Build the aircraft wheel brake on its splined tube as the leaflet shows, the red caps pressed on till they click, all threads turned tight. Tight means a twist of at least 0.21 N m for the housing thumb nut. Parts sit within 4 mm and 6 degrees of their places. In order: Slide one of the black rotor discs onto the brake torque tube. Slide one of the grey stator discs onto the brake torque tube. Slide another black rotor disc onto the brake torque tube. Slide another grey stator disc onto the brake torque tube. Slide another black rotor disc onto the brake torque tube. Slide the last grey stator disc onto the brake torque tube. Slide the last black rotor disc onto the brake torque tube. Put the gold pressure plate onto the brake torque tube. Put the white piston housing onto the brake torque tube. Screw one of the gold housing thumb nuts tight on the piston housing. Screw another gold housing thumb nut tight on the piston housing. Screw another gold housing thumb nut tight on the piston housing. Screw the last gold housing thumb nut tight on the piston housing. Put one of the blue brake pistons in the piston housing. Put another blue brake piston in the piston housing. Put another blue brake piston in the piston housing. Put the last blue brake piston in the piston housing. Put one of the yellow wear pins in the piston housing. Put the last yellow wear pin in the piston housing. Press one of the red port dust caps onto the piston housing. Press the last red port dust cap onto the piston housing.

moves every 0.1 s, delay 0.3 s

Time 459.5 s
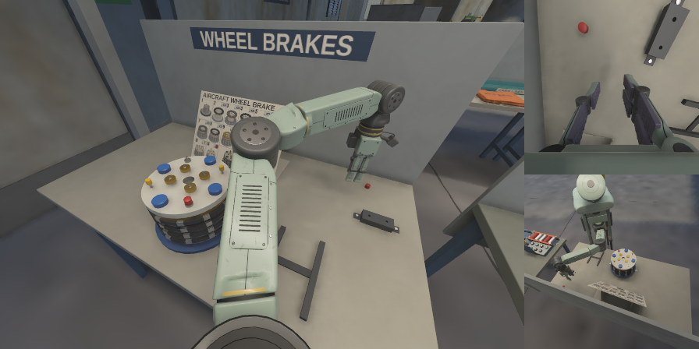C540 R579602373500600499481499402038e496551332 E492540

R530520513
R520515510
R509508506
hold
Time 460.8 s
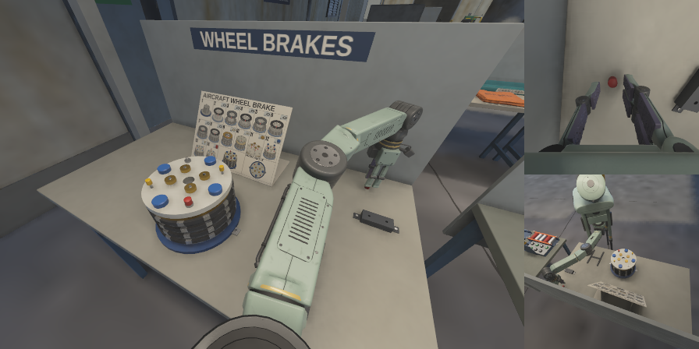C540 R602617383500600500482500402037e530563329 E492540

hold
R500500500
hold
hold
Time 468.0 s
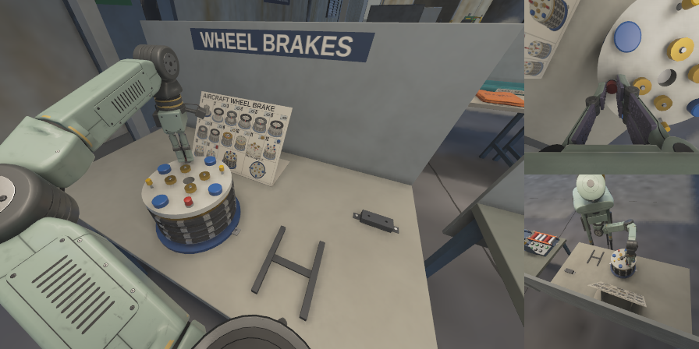C540 R440581372499600501519501402016e424546287 E492540

R499511500
hold
R499510500499500500511
R499506500
R500499501
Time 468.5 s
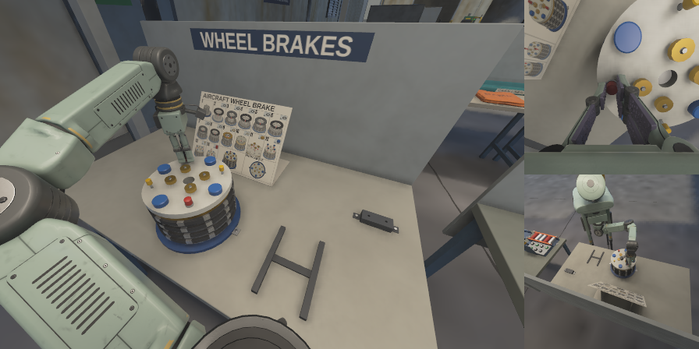C540 R440582372500600501519501402016e423546287 E492540

R500497501
hold
hold
R500499500
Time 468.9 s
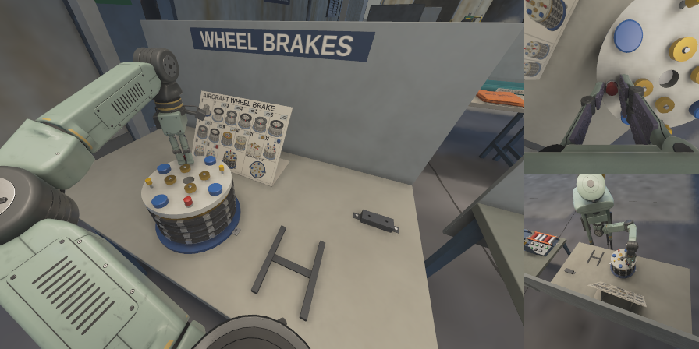C540 R440582372500600500519500402027e424546286 E492540

R500493500
R499485499500500500533
R498477496
R496471492
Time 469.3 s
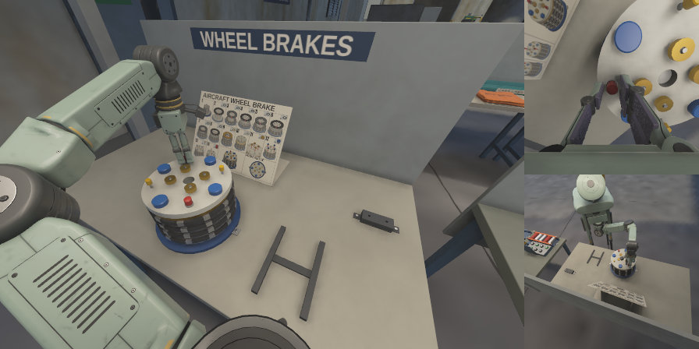C540 R441581372500600500519500402027e424546287 E492540

R494468489
R493467487
R495474489
R497482492
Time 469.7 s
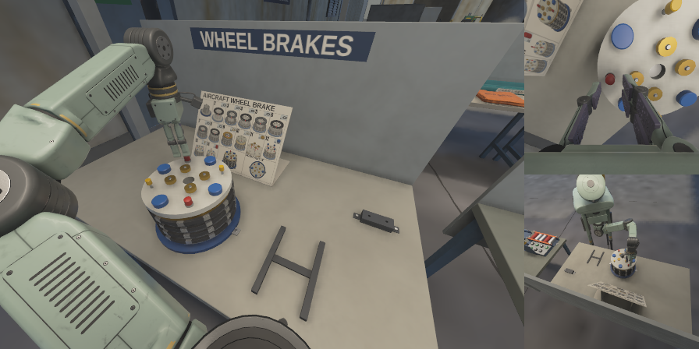C540 R440572370500600500519500402039e426542286 E492540

R498492496
R499498499
hold
R500500500
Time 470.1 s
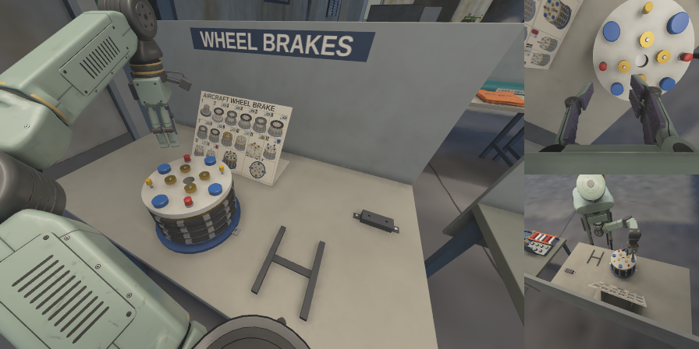C540 R437561365500600500519500402060e427537284 E492540

hold
hold
hold
hold
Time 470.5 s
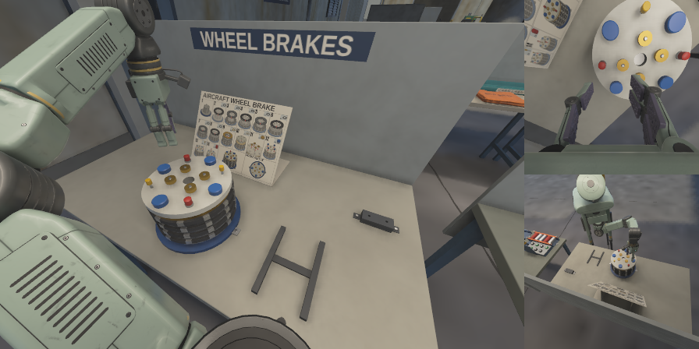C540 R437560365500600500519500402060e427536283 E492540

hold
hold
hold
hold
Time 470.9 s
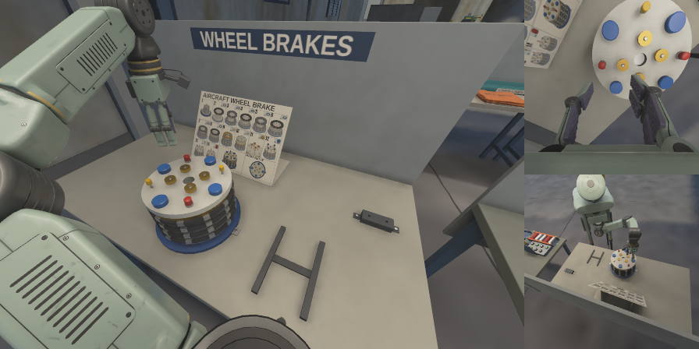C540 R437560365500600500519500402060e427536283 E492540

done
